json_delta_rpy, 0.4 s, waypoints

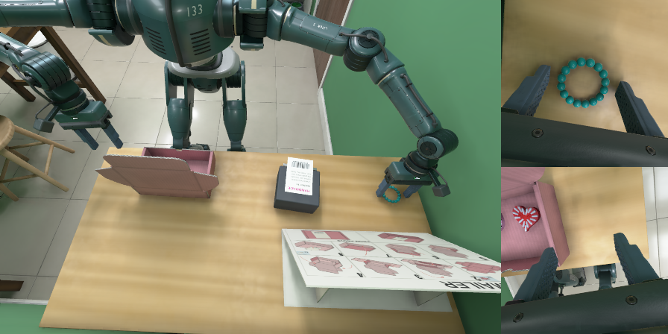R 413 -183 139, 21 13 -97, 0 -99 -13, 65. L 479 663 19, 20 0 -98, 0 -100 0, 75. Base. Camera 758 225 670, -48 -1 -88, -3 100 1

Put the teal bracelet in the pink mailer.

{"right": {"position": {"x": -0.2, "y": -0.1, "z": -0.1}}, "left": {"position": {"x": -0.3, "y": 0.0, "z": -5.4}, "rotation": {"roll": 0.2, "pitch": -0.5, "yaw": -0.2}}, "base": {"forward": -0.1, "left": 0.0, "turn_left": 0.0}}
